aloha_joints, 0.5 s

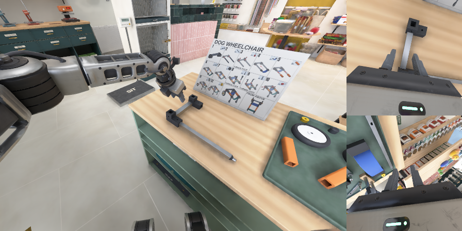R joints 97 101 -76 64 -135 84 -80, 205 -841 215, -6 -66 -75, 63 -61 49, 32. L joints 93 6 -98 68 -91 55 14, 572 -87 94, 33 -38 -87, -76 -65 0, 44. Torso joints 281. Base. Head -7 43. Camera 122 -10 409, 72 -9 -69, -12 -99 0
[1.632, 0.105, -1.704, 1.179, -1.589, 0.967, 0.242, 0.40, 1.701, 1.760, -1.330, 1.125, -2.348, 1.459, -1.394, 0.29, 0.281, 0.000, 0.000, 0.000, -0.120, 0.757]

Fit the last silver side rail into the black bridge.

[1.631, 0.104, -1.704, 1.178, -1.589, 0.967, 0.242, 0.40, 1.635, 1.709, -1.433, 0.962, -2.185, 1.381, -1.427, 0.29, 0.281, 0.000, 0.000, 0.000, -0.120, 0.757]
